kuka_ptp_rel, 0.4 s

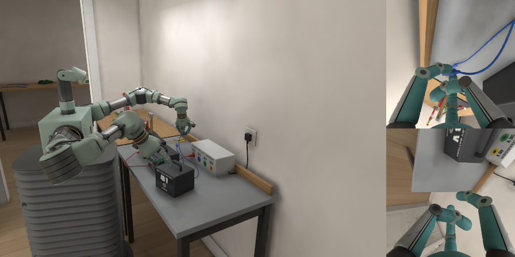R joints 136 76 -114 132 -119 87 -158, 447 -332 214, 56 10 -82, 81 14 57, 31, tips 0 29 102, 18 11 147, -18 11 147. L joints 107 27 -112 72 -130 110 -104, 633 291 124, 15 38 -91, -32 -85 -41, 18, tips 0 -28 102, 11 1 142, -12 -1 143. Torso joints 260. Base. Camera 355 -1284 685, 20 93 -31, 98 -21 1

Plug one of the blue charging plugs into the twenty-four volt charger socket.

R: GRIP(31.7)
L: PTP_REL {A1 2.29, A2 -4.24, A3 2.36, A4 5.83, A5 1.96, A6 -2.53, A7 -4.44}
L: GRIP(23.4)
